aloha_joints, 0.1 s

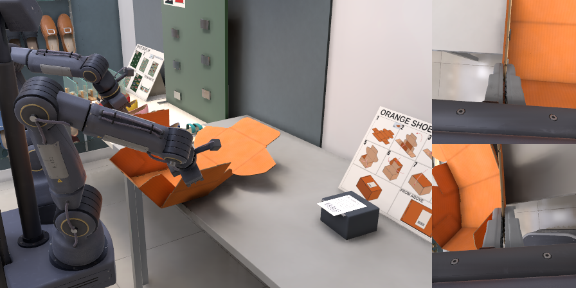R joints 28 -14 -2 117 34 62 -36, 363 -271 170, 49 56 -67, -1 -77 -64, 2. L joints -21 -5 25 113 -38 72 50, 349 118 217, 48 9 -87, -2 -99 -11, 2. Torso joints 347. Base. Camera -227 -1323 738, 50 78 -37, 84 -54 -1
[-0.367, -0.094, 0.429, 1.969, -0.660, 1.254, 0.868, 0.02, 0.486, -0.239, -0.034, 2.044, 0.589, 1.090, -0.635, 0.02, 0.347, 0.000, 0.000, 0.000]

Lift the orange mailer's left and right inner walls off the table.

[-0.366, -0.090, 0.427, 1.967, -0.656, 1.255, 0.867, 0.00, 0.493, -0.206, -0.069, 2.032, 0.613, 1.121, -0.674, 0.28, 0.347, 0.000, 0.000, 0.000]
